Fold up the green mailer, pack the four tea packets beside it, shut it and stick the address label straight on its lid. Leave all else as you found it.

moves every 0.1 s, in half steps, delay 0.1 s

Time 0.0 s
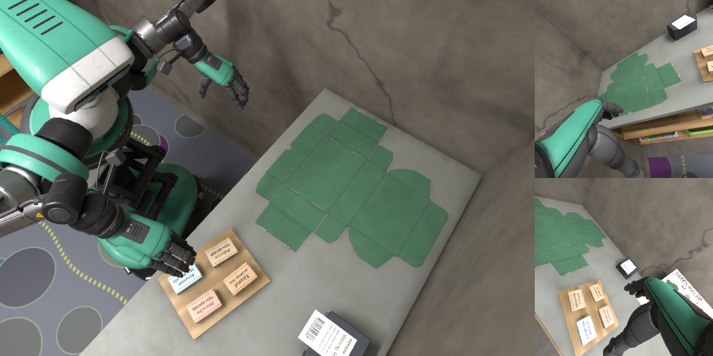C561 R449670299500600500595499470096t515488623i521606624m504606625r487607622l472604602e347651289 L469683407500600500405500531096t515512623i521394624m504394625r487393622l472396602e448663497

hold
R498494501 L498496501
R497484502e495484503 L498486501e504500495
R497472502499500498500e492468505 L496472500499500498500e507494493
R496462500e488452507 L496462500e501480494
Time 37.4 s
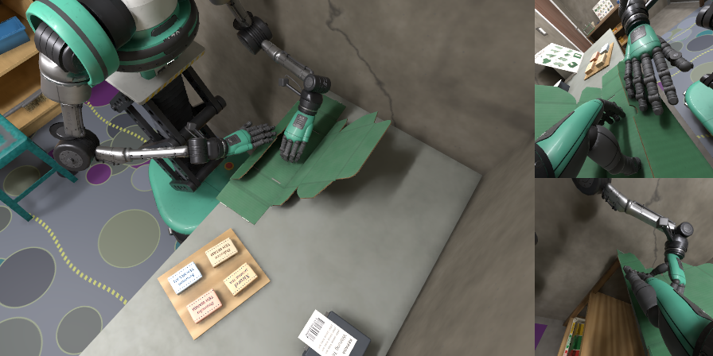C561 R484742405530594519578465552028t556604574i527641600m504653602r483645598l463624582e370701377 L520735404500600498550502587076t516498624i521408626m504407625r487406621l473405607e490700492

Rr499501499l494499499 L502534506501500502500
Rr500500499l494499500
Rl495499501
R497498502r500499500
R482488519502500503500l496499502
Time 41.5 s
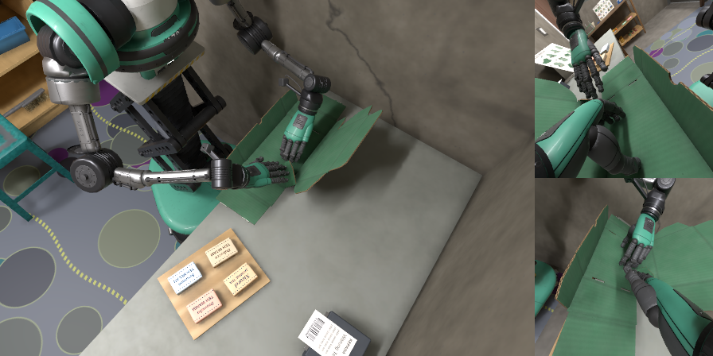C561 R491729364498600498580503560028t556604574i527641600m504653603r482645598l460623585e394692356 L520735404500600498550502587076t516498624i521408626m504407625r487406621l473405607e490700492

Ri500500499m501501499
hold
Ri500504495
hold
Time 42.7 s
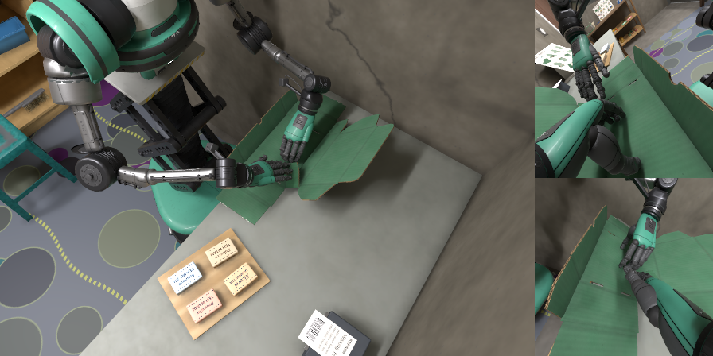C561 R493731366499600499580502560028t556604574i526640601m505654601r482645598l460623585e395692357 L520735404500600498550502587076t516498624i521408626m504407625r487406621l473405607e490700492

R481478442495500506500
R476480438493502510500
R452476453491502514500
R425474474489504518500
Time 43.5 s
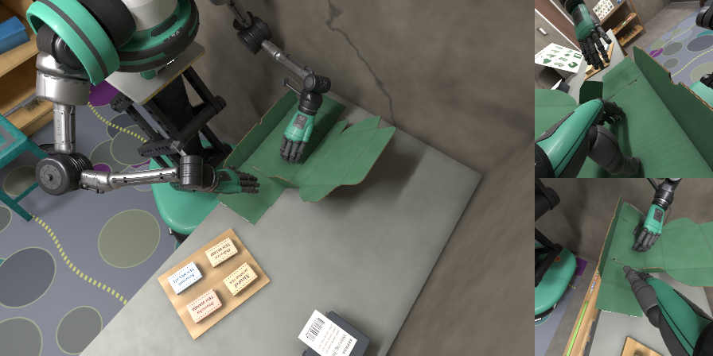C561 R465720352482597486580522556028t556604574i526640601m504653602r482645598l460623585e379684349 L520735404500600498550502587076t516498624i521408626m505407625r487406621l473405607e490700492

R402516529
R410520540503498500500e398448517
R426522551503496498500
R440524560503496498500
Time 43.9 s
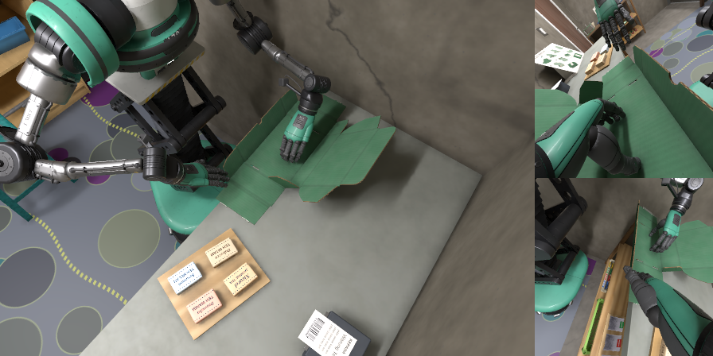C561 R444723359482598487580522556028t556604574i526640601m505653602r482645598l460623585e355674351 L520735404500600498550502587076t516498624i521408626m504407625r487406621l473405607e490700492

R453526563504498499500
R467526560504498499500
R501528547
R530528533
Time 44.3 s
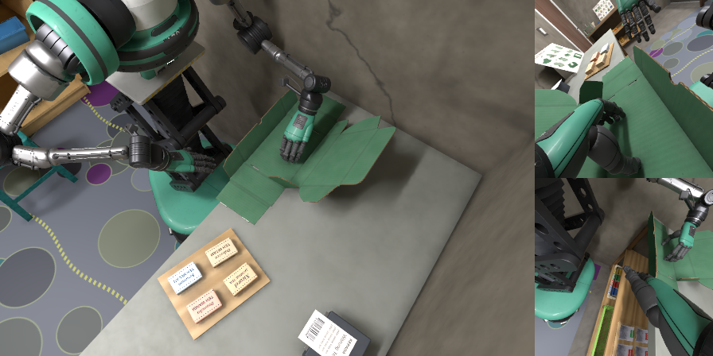C561 R435728373485598489579519558028t556604574i526640601m505653602r482645598l460623585e343667356 L520735404500600498550502587076t516498624i521408626m504407625r487406621l473405607e490700492

R548522514
R554512499502500499500
R557496479502498496500
R559482463504498495500
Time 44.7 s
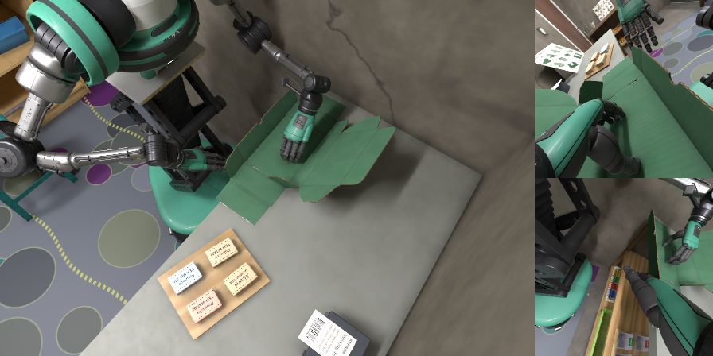C561 R444732375485598489579519558028t556604574i526640601m505653602r482645598l460623585e351677357 L520735404500600498550502587076t516498624i521408626m504407625r487406621l473405607e490700492

R565480461505500494500e551532494
R571484471507500492500r500501499e556536501
R576486488508500491500r499501498
R576490505506500491500r498501498
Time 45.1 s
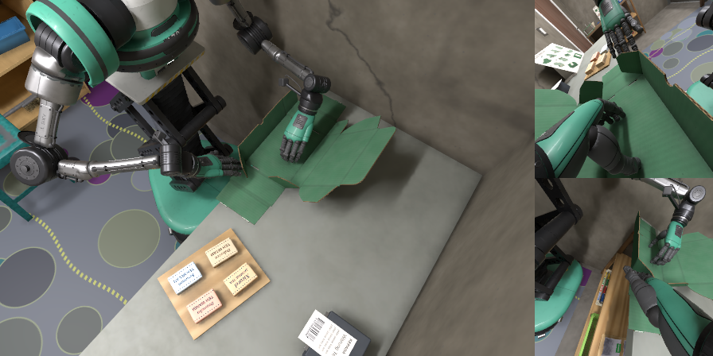C561 R458728369490599493579512560028t556604574i526640601m505653603r483645598l460623585e362684356 L520735404500600498550502587076t516498624i521408626m504407625r487406621l473405607e490700492

R569498525506502491500m499502498
R560506543507502490500
R539514551507500492500m499502497
R521518547505500494500i501504495m500500499r501500501
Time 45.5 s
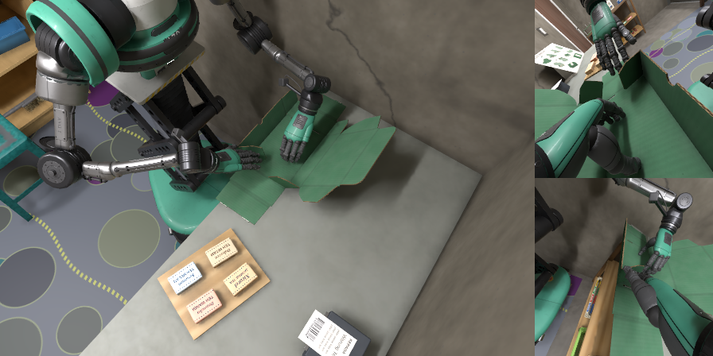C561 R471728375497600498580504560028t556604574i526640601m505653602r482645597l460623585e373691358 L520735404500600498550502587076t516498624i521408626m504407625r487406621l473405607e490700492

R509512528i502504494
R504506509i502504494
Ri502504494m500500501r500500499
Ri501504494r500501498
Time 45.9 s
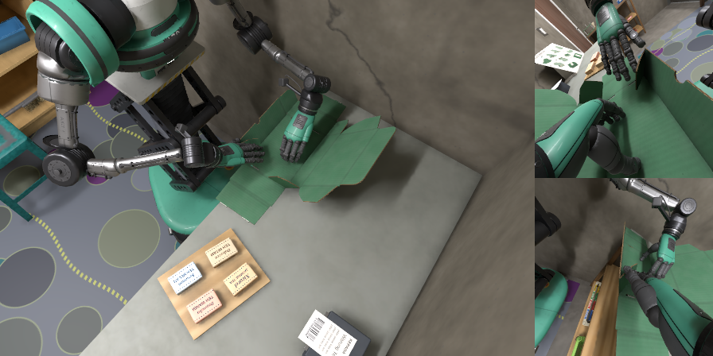C561 R472730381499600499580501559028t556604574i526641600m505653601r483645598l460623585e374693361 L520735404500600498550502587076t516498624i521408626m504407625r487406621l473405607e490700492

R502500496i501504494r500501499
R493492480498500504500i501503493r500500501
R481484464496500505500
R468482454495500506500i501500497
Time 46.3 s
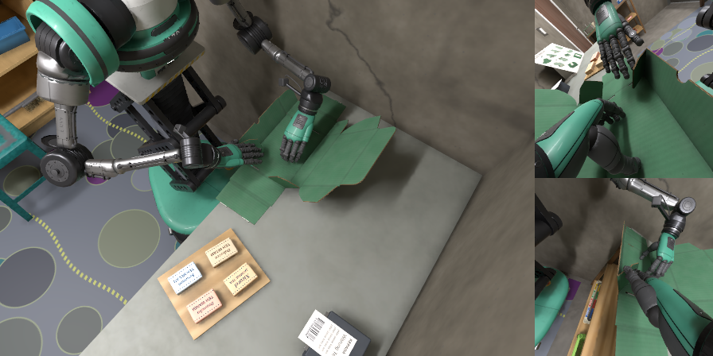C561 R471729378498600498580503559030t556604574i527644596m505653602r483646597l460623585e373692360 L520735404500600498550502587076t516498624i521408626m504407625r487406621l473405607e490700492

R455488451495500506500i501500498
R442492446492508496500i500499501e425460494
R433500448491514484500i499498504e392444506
R437524473489514476500i499499504e384432520
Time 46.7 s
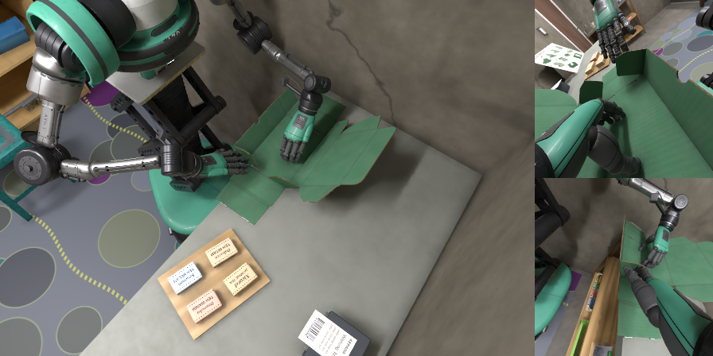C561 R459726367499600493583504556030t556604574i527644594m505653602r483645598l460623585e362685357 L520735404500600498550502587076t516498624i521408626m505407625r487406621l473405607e490700492

R446546495487512470500
R452564513487510467500
R455582527486506465500
R460598530487504470500
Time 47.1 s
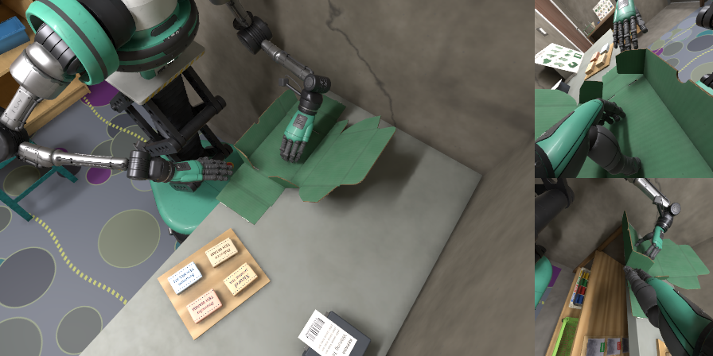C561 R448736367522596484586489550029t556604574i527643597m505653602r483645598l460623585e340673365 L520735404500600498550502587076t516498624i521408626m504407625r487406621l473405607e490700492

R474604525490504477500
R494596512495502486500
R516578495
R534548482e535534486
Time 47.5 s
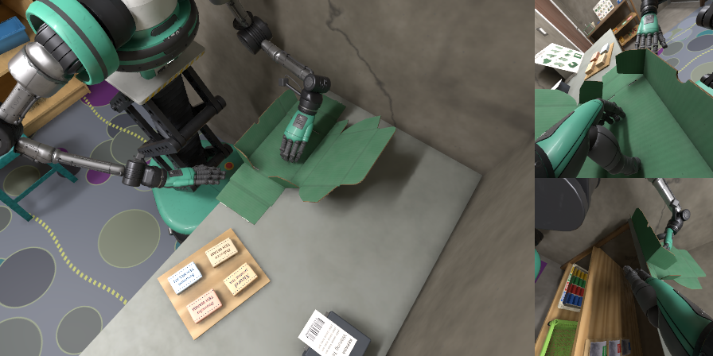C561 R443757371535591478585479549029t556604574i527643597m505653602r483645598l460623585e336673371 L520735404500600498549502587076t515498624i521408626m504407625r487406621l473405607e490700492

R542510476e527532500
R537476479
R522452489
R514440492
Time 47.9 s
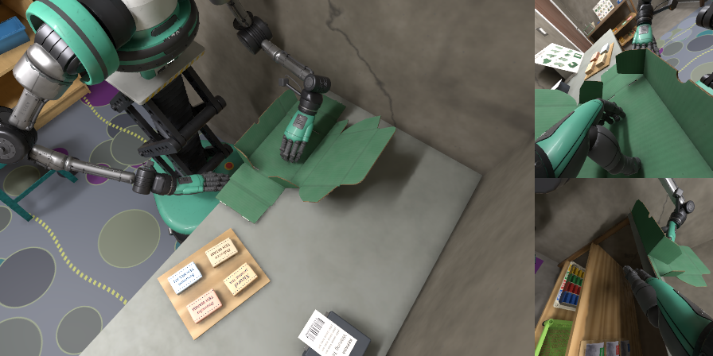C561 R451757367535591478585479549029t556604574i526643597m505653602r483645598l460623585e341679370 L520735404500600498550502587076t516498624i521408626m504407625r487406621l473405607e490700492

R518444487
R533458477
R550478467r500498502e528526491
R558486461503502500500m499501498r499500499e542534489
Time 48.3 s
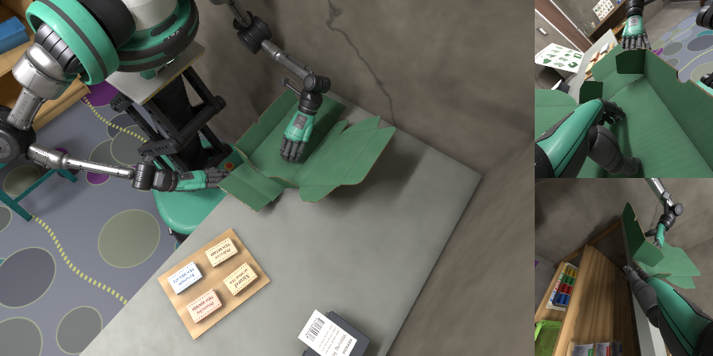C561 R455746364535591478585479549029t556604574i527643597m505652604r483645598l460623585e341678369 L520735404500600498550502587076t515498624i521408626m504407625r487406621l473405607e490700492

R554480459506504505500r499501498e544530482
R545464463514504512500r500501498e542516473
R532446476524502519500m499502498r500501499e541504461
R527434490531494524500m499501499e548496451
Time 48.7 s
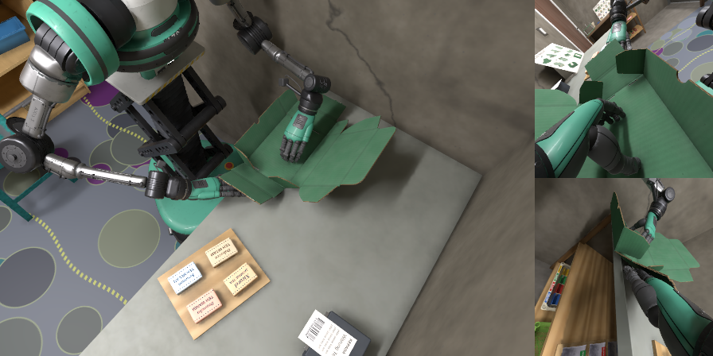C561 R465741356529594484587481546029t556604574i527643597m505652603r482645597l460623585e350684365 L520735404500600498550502587076t516498624i521408626m504407625r487406621l473405607e490700492

R535438506529480526500m499502498e569504448
R546444521524474522500i500501498m499502497
R549456535513474518500i500502498
R548468544504482512500m500503496
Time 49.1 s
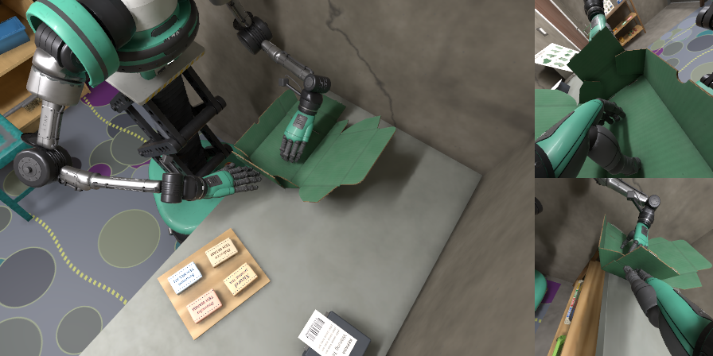C561 R472728359513599505583487554028t556604574i526642598m503652604r482645597l460623585e364684355 L520735404500600498550502587076t516498624i521408626m504407625r487406621l473405607e490700492

R542482546500490507500m501502498
R532492539500496503500m502502498
R517498520
R506500505500500500500m503504496
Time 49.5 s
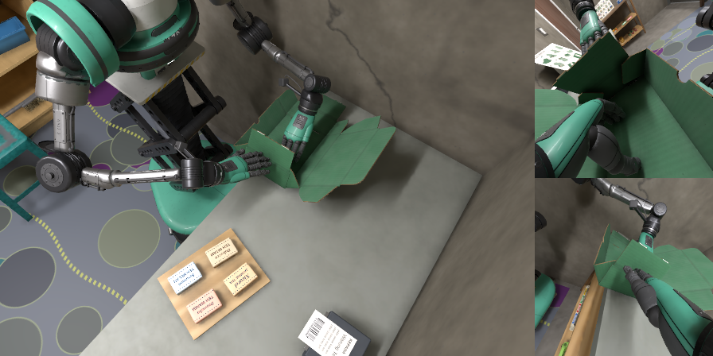C561 R478725368507600506580491559028t556604574i526644596m502650605r482645597l460623585e375687353 L520735404500600498550502587076t516498624i521408626m505407625r487406621l473405607e490700492

Rm504504496
Rm504505495
Rm504505494
Rm504505494
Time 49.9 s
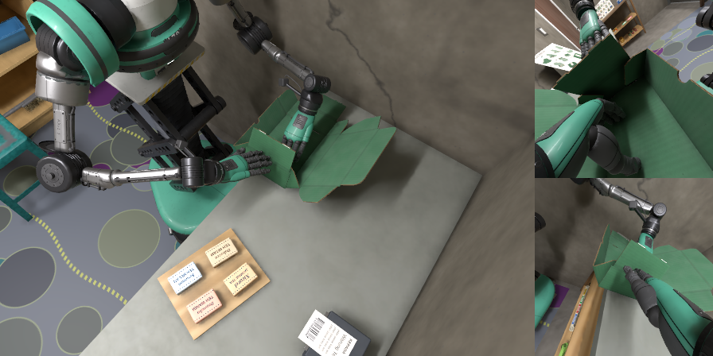C561 R478724368507600506580491559029t556604574i526644596m503653603r482645597l460623585e376688353 L520735404500600498550502587076t516498624i521408626m504407625r487406621l473405607e490700492

hold
hold
hold
R506504501m502502498
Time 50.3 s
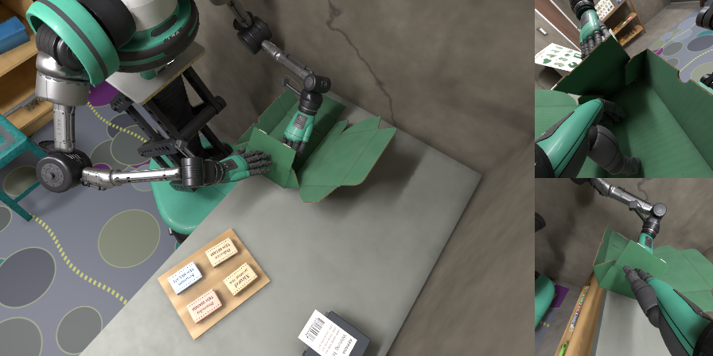C561 R478724368508600506580490559031t556604574i526644596m505655600r482645597l460623585e376688354 L520735404500600498550502587076t516498624i521408626m504407625r487406621l473405607e490700492

R507504502 L504534509 B500498500
R509502506 L507534512 B500496500
R513502508m502503496 L509534516 B500494500
R514504509m501502498 L512534519 B500492500
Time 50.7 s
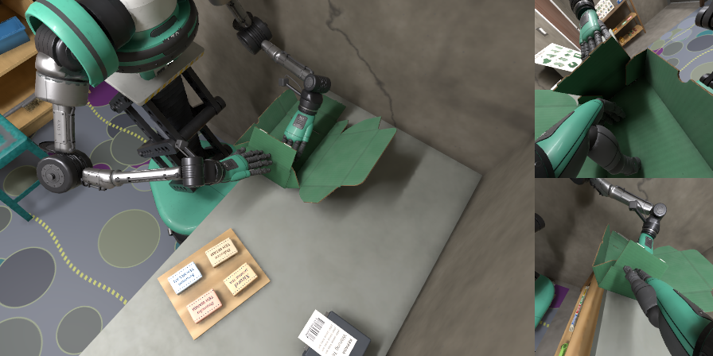C561 R479724368508600506580490559031t556604574i526644596m505656600r482645597l460623585e376688353 L520735404500600498550502587076t516498624i521408626m505407625r487406621l473405607e490700492

R515504514 L514534522 B500491500
R518502517m500501498 L515534524 B500489500
R520502520 L518534527 B499488500
R523504520m500500499 L520534527 B499486500
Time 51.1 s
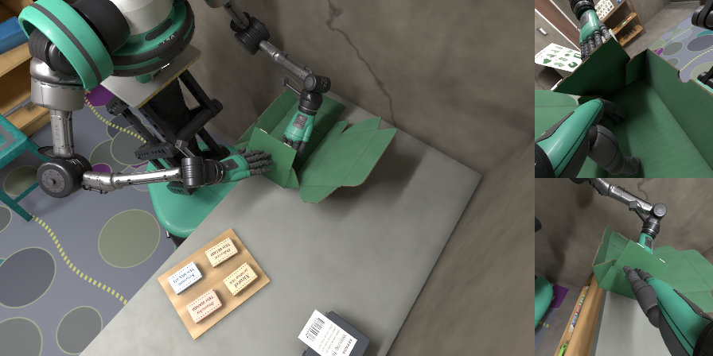C561 R479724368508600506580490559031t556604574i526644596m506656599r482645597l460623585e376689351 L520735404500600498550502587076t516498624i521408626m504407625r487406621l473405607e488699491

R521504522m500498502 L520534530 B500485500
R522502523m500499502 L521534532 B500484500
R525502524m500499501 L523534530 B499484500
R525502524m500498502 L521534532 B499484500
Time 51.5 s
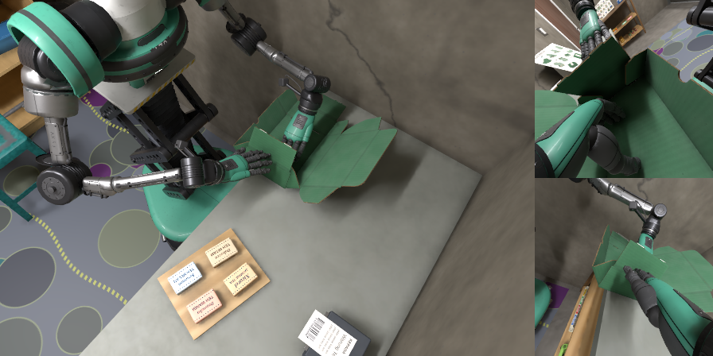C561 R479724368508600506580490559031t556604574i526644596m505656599r482645597l460623585e376691347 L520735404500600498550502587076t516498624i521408626m505407625r487406621l473405607e485698489

R524504525m499497503 L521534532 B500484499
R524504522m500498503 L521534532 B500485499
R523504520m500498503 L520534530 B500485500
R521502522m500498503 L519534528 B500486500
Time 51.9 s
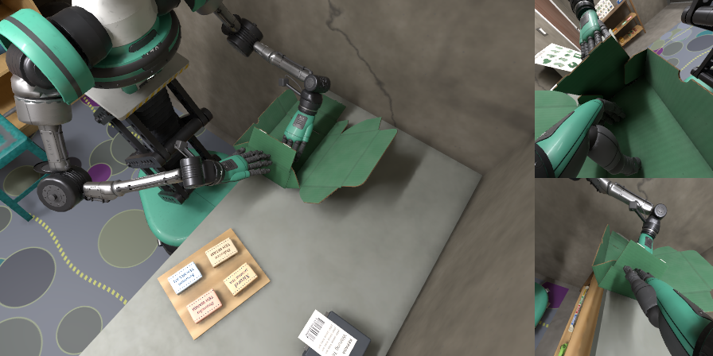C561 R479724368508599506580490559030t556604574i526644596m504655600r482645597l460623585e376693344 L520735404500600498550502587076t516498624i521408626m505407625r487406621l473405607e482697487

R520502520m500497503 L518534527 B500487500
R520504517 L517534522e492502503 B499489500
R519502516m501498503 L516534521 B499490500
R515502514 L512534519 B500491500
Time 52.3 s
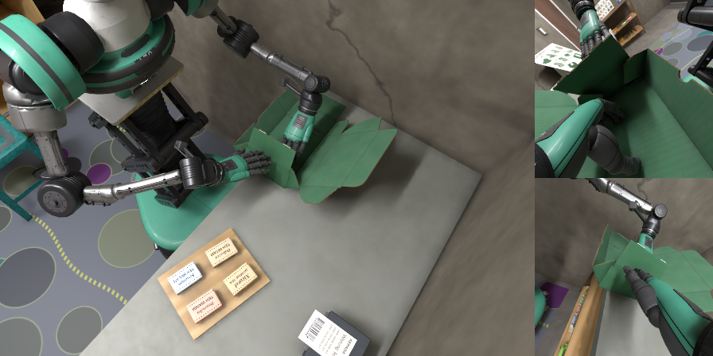C561 R478724368508599506580490559029t556604574i526644596m504653602r482645597l460623585e376694341 L520735404500600498550502587076t516498624i521408626m505407625r487406621l473405607e479697484

R513504510m501499501 L509534516 B500493500
R510504507m501496503 L506534511 B500496500
Rm501496503 L504534509
Rm501501499
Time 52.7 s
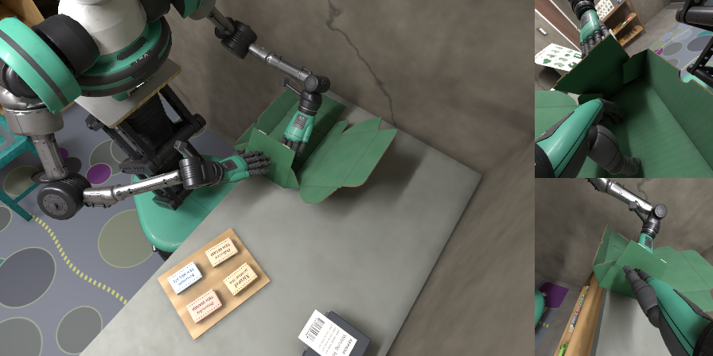C561 R478724368508599506580490559028t556604574i526644596m504651605r482645597l460623585e376695340 L520735404500600498550502587076t516499624i521408626m504408625r487406621l473405607e478696482

Rm502501498
Rm502502498
Rm502503496
R507502500m502502498
Rm502502498
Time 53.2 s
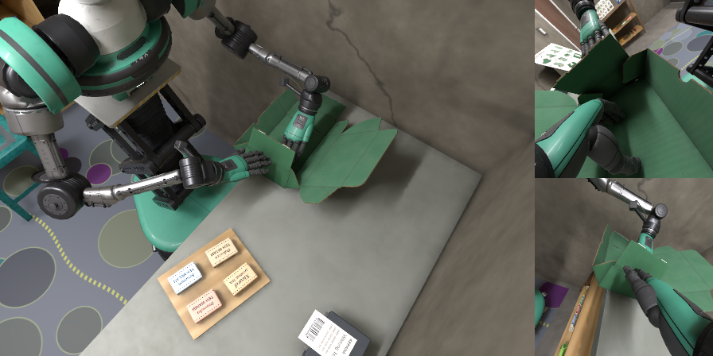C561 R478725368508600506580490559028t556604574i526644596m504650604r482645597l460623585e376695340 L520735404500600498550502587076t516498624i521407626m505407625r487406621l473405607e478696482

hold
Rm501503497
Rm501504496
hold
R496504488500502500500m501505495 L504504499500500500500
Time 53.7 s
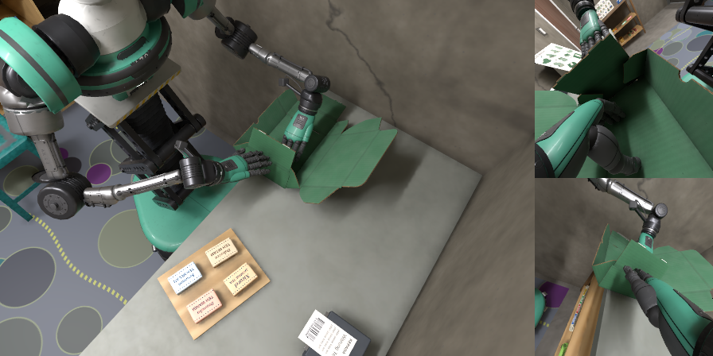C561 R478725368508600506580490559029t556604574i526644596m505651604r482645597l460623585e377695340 L520735404500600498550502587076t516498624i521407626m505407625r487406621l473405607e478696482

R481510469503504498500m501505494
R471496455502504499500 L504504499
R464464452497502502500m500503496 Lt500501500l500501501
R465432461493502508500m500501499 L498498501t500503500i500498499m499498500r500499500l500500501
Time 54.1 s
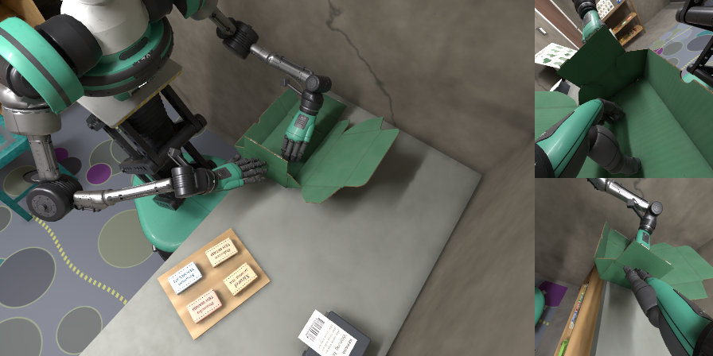C561 R474724361509599506581489557031t556604574i526644596m505656599r482645597l460623585e371693338 L521735404500600498550502587077t515499624i521407626m504407625r487406621l473405607e478696483

R475412474492500513500 L498488501t500504500m499497500l500499500
R485418484492500513500m499497504 L503480490498504497500t500505500i500495500m500494500r500496500l500496498
R492442489493500510500m499497504 L508482474494512492500i500496500m500496500
R494468495m499497503 L507492457490518487500t500503500i500496500m500496500r500496500l499495498
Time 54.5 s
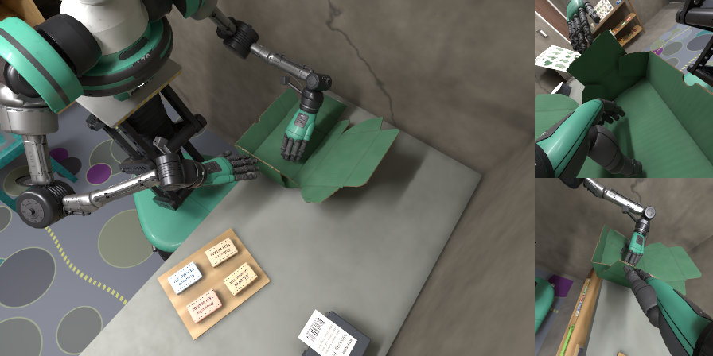C561 R469707355502600501582498557031t556604574i526644596m505656599r482645597l460623585e371687331 L521732403502600496552502586086t515504624i521403625m504403625r487403621l473404607e478696482

Rm500499501 L507502447487522482500t500504500i500496500m500496500r500495500l499495498
Rm500499500 L508508444486524481500t500505500m500495500r500495500l499494497
L506508445488522484500i500497500r500496500
L500504447492514489500
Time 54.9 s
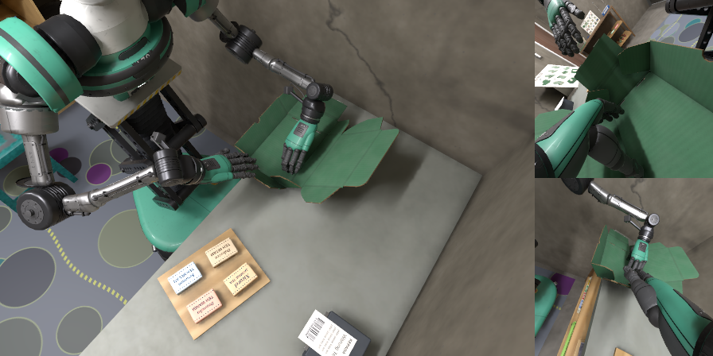C561 R468705355500600500582500557030t556604574i526644596m504653602r482645597l460623585e373686329 L523733391513598486565502576096t515509624i521398625m504398625r487397621l472399604e481695476

L491502452r500499500
R499500498 L479502456499502498500
R495500496 L471500462
R488498491 L466500465r500499500
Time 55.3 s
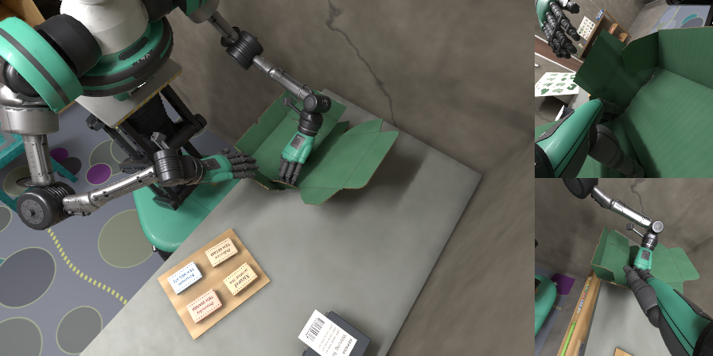C561 R468705355500600500582500557030t556604574i526644596m504653601r482645597l460623585e373686329 L521733380516597483569502572096t515510624i521397625m504397625r487397622l472397603e482695469

R482498486 L465500467
R474498479 L462500466500502500500r500498500
R467496473 L462502466
R459496469 L465500467
